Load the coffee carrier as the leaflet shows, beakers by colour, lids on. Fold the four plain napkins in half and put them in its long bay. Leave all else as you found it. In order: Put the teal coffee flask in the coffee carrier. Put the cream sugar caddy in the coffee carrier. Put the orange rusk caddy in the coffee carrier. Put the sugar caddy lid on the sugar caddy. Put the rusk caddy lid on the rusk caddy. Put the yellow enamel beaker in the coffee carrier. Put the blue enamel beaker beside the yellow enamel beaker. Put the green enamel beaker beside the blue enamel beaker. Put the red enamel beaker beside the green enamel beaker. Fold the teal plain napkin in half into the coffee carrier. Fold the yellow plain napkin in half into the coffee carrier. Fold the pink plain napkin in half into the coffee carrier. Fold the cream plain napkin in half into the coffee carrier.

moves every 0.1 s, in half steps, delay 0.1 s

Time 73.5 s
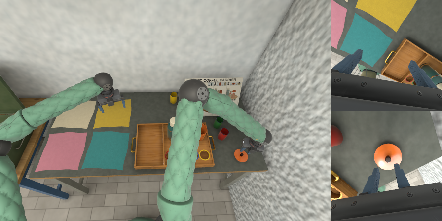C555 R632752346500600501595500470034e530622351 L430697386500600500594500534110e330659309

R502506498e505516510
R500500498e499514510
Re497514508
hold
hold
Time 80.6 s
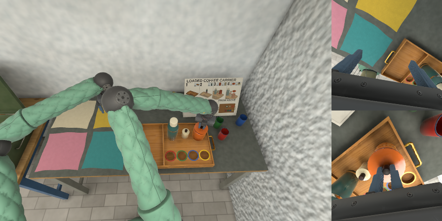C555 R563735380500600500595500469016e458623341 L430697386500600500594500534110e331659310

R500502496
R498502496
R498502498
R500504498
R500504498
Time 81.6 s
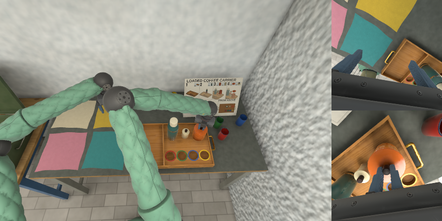C555 R563738380500600500595500469016e458624342 L429697386500600500594500534110e331659310

R498506498
R500508498
R500498498
hold
hold
hold
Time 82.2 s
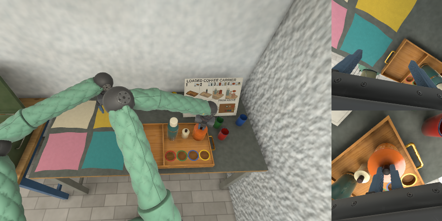C555 R563738380500600499595500469016e458624342 L430697386500600500594500534110e331659310

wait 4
R498500498
R498502498
R498506498
R500508498
R500512498
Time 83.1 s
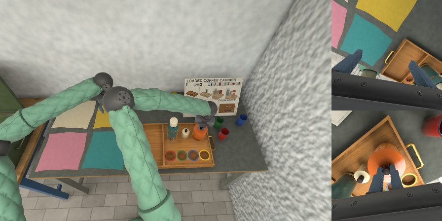C555 R563738380500600500595500469016e458625342 L429697386500600500594500534110e331659310

R498514498
R498516498 L500498498
R498520498
R500522498
R500524498
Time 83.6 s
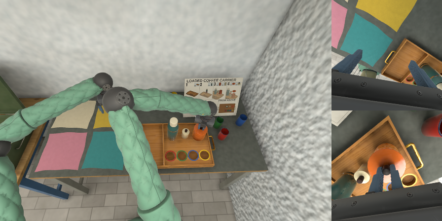C555 R563739380500600500595500469017e458625343 L429697386500600500594500534110e331659310

hold
R498518496
R498518496500500500500
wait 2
R500512496
R500508496
R498502496
R498498496500500500519
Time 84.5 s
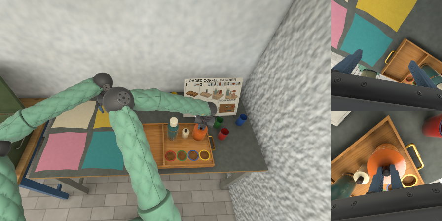C555 R563739380500600500595500469016e458626342 L429697386500600500594500534110e331659310

hold
hold
hold
R500496498500500500504
R500488498
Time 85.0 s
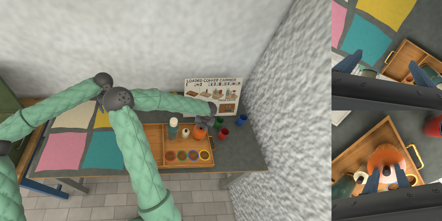C555 R563739380500600500595500469040e458625342 L429697386500600500594500534110e331659310

R500478498500500500510
R498458496e493492493
R500448496e493488489
R500458496
hold
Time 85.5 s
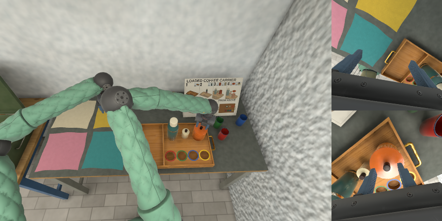C555 R563731380500600500595500469050e457621339 L429697386500600500594500534110e331659310

hold
hold
hold
hold
R498486498
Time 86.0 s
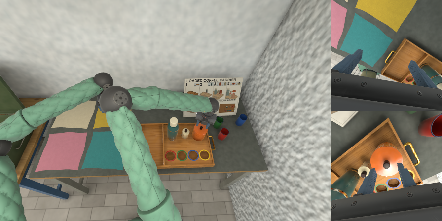C555 R563731380500600500595500469050e457621339 L430697386500600500594500534110e331659310

R498474500
R499454506
R499438508
R499420512e492486485
R498412514e492482483
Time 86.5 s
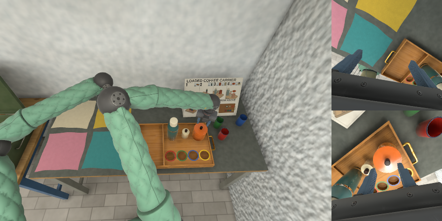C555 R563721382500600500595500469050e455618335 L429697386500600500594500534110e331659310

R492414521502504500500e488490485
R483428530502508498505e481504492
R469448546502516498500e472522501
R456464561504522496508e465536508
R448478574506530495500e457550513
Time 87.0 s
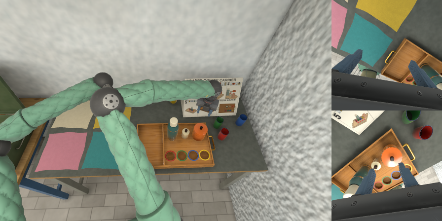C555 R559703391501600501592499462059e449617332 L429697386500600500594500534110e331659310

R446486576507534493504e457556515
R442490581508534495500e458560517
R442490579508534495504e464558518
R440488581508534495500e468558518
R442490579507534493504e472558519
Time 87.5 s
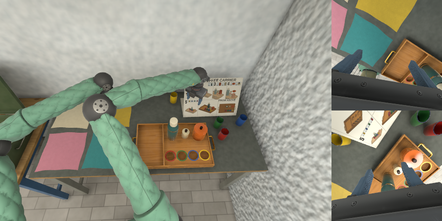C555 R545701412508600505577497436066e440629334 L429697386500600500594500534110e331659310

R440488581507534493500e476560521
R440488581508534495504e482558522
R440490581510536495500e489560525
R442492579508534495503e493558527
R448498576508530495500e501556530
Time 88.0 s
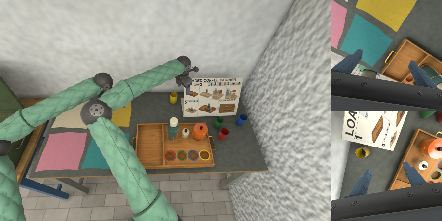C555 R530699433515599507554498416077e434641337 L429697386500600500594500534110e331659310

R455508571506526495500e515536531
R469524564504518498500e531510527
R480534556504510498500e537506530
R488548554e544508533
R491554549e544516537
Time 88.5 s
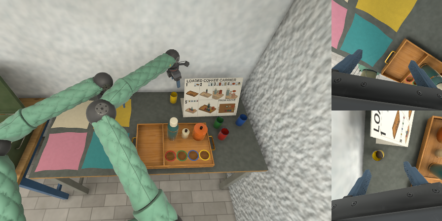C555 R521705451520598507538499408077e440643342 L429697386500600500594500534110e331659310

R495558545e550514539
R494558537e542524538
R497562526e538526534
R500560516e535522530
R503562506e533518527
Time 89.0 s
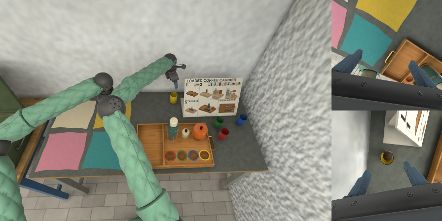C555 R520722461520598508538499408077e448643347 L429697386500600500594500534110e331659310

R502562500e527524525
R504556498e527522525
R502548498e529518523
R502534498e524520521
R502520496
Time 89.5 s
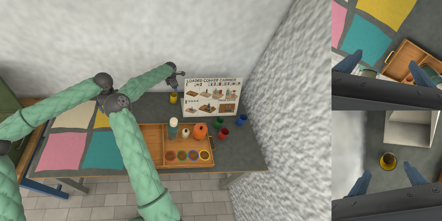C555 R521737462519598508538500408077e453643350 L429697386500600500594500534110e331659310

R500506496
hold
hold
hold
R500502498
